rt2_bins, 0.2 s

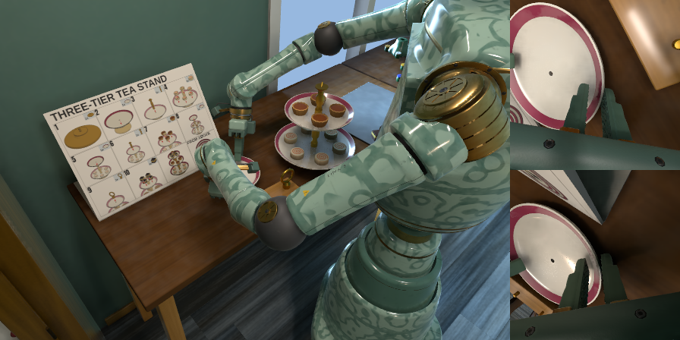R 530 -51 19, -8 41 -91, 15 -90 -42, 17. L 504 95 19, 6 -41 -91, -16 90 -42, 17. Base. Camera 181 753 752, 26 -70 -67, -94 -34 0

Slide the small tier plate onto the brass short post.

0 128 128 128 128 127 128 216 128 128 128 128 128 128 216 128 128 128
